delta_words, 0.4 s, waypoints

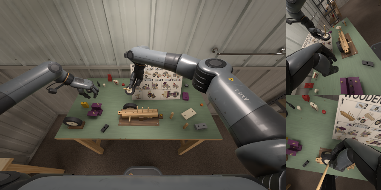R -76 469 463, -42 61 -67, 21 78 58, 12, tips 17 33 123, 25 62 124, 6 61 124, -14 42 57. L -313 473 388, 1 100 0, -96 1 -28, 16, tips 17 -30 124, 25 -63 124, 6 -64 124, -13 -40 67. Base. Head 0 50. Camera 1528, 0 77 64, 100 0 0

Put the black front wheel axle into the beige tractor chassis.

R right 25 up 1 away 35 tipaway 16 ccw 6 tipright 3 close 12t503524490i499489496m500487494r500499501 L left 29 down 41 away 6 ccw 3 open 1t500499500i500500500m500500500r500500500 B500500500
